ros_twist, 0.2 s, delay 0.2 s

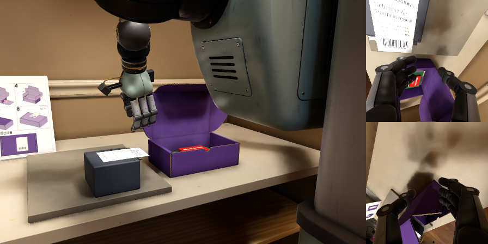R 626 -232 206, 24 19 -95, -63 -71 -30, 48, tips 0 -34 145, 23 32 147, 0 32 147, -23 33 147. L 481 136 173, 40 -12 -91, 90 26 36, 45, tips 0 32 145, 23 -31 146, 0 -30 146, -23 -30 147. Base. Camera -266 335 321, 89 -41 -20, -41 -91 2

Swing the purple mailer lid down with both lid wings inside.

right_twist: {linear: {x: 0.003, y: -0.001, z: -0.002}, angular: {x: 0.00, y: 0.00, z: 0.00}}
right_gripper: {position: 0.049}
right_thumb: {thumb_x: 0.000, thumb_y: 0.000, thumb_z: 0.000}
right_index: {index_x: 0.000, index_y: 0.000, index_z: 0.000}
right_middle: {middle_x: 0.000, middle_y: 0.000, middle_z: 0.000}
right_ring: {ring_x: 0.000, ring_y: 0.000, ring_z: 0.000}
left_twist: {linear: {x: 0.207, y: 0.016, z: 0.049}, angular: {x: 0.37, y: 0.02, z: -1.24}}
left_gripper: {position: 0.045}
left_thumb: {thumb_x: 0.000, thumb_y: 0.000, thumb_z: 0.000}
left_index: {index_x: 0.000, index_y: 0.000, index_z: 0.000}
left_middle: {middle_x: 0.000, middle_y: 0.000, middle_z: 0.000}
left_ring: {ring_x: 0.000, ring_y: 0.000, ring_z: 0.000}
cmd_vel: {linear: {x: 0.000, y: 0.000}, angular: {z: 0.00}}
